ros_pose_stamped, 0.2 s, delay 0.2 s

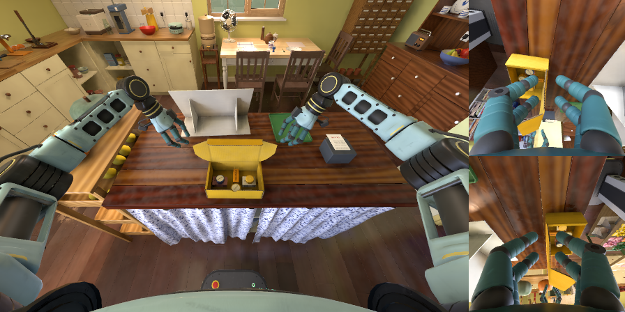R 580 -201 1123, -4 42 -91, -100 1 4, 26, tips 19 -21 131, 19 21 131, -19 21 131, -19 -21 131. L 570 203 1123, 2 -40 -91, 99 13 -4, 25, tips 19 21 131, 19 -21 131, -19 -21 131, -19 21 131. Base. Head 0 50. Camera 134 1 1547, 64 0 -77, 0 -100 0
right_pose: {position: {x: 0.5802, y: -0.2011, z: 1.1231}, orientation: {x: -0.683, y: 0.698, z: 0.165, w: 0.136}}
right_gripper: {position: 0.0261}
right_thumb: {thumb_x: 0.0187, thumb_y: -0.0209, thumb_z: 0.1308}
right_index: {index_x: 0.0186, index_y: 0.0214, index_z: 0.1314}
right_middle: {middle_x: -0.0186, middle_y: 0.0213, middle_z: 0.1312}
right_ring: {ring_x: -0.0186, ring_y: -0.0211, ring_z: 0.1306}
left_pose: {position: {x: 0.5699, y: 0.2027, z: 1.1227}, orientation: {x: 0.644, y: 0.736, z: -0.150, w: 0.143}}
left_gripper: {position: 0.0253}
left_thumb: {thumb_x: 0.0190, thumb_y: 0.0208, thumb_z: 0.1314}
left_index: {index_x: 0.0186, index_y: -0.0206, index_z: 0.1311}
left_middle: {middle_x: -0.0186, middle_y: -0.0207, middle_z: 0.1310}
left_ring: {ring_x: -0.0186, ring_y: 0.0211, ring_z: 0.1311}
base: {forward: 0.0000, left: 0.0000, turn_left: 0.000}
head: {pan: 0.002, tilt: 0.872}

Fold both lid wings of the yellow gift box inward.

right_pose: {position: {x: 0.5748, y: -0.1962, z: 1.1091}, orientation: {x: -0.684, y: 0.700, z: 0.145, w: 0.147}}
right_gripper: {position: 0.0259}
right_thumb: {thumb_x: 0.0187, thumb_y: -0.0204, thumb_z: 0.1311}
right_middle: {middle_x: -0.0186, middle_y: 0.0216, middle_z: 0.1311}
right_ring: {ring_x: -0.0186, ring_y: -0.0210, ring_z: 0.1305}
left_pose: {position: {x: 0.5664, y: 0.1947, z: 1.1089}, orientation: {x: 0.643, y: 0.737, z: -0.139, w: 0.155}}
left_gripper: {position: 0.0256}
left_thumb: {thumb_x: 0.0190, thumb_y: 0.0210, thumb_z: 0.1314}
left_index: {index_x: 0.0186, index_y: -0.0209, index_z: 0.1312}
left_middle: {middle_x: -0.0186, middle_y: -0.0213, middle_z: 0.1310}
left_ring: {ring_x: -0.0186, ring_y: 0.0207, ring_z: 0.1314}
base: {forward: 0.0002, left: -0.0002, turn_left: 0.000}
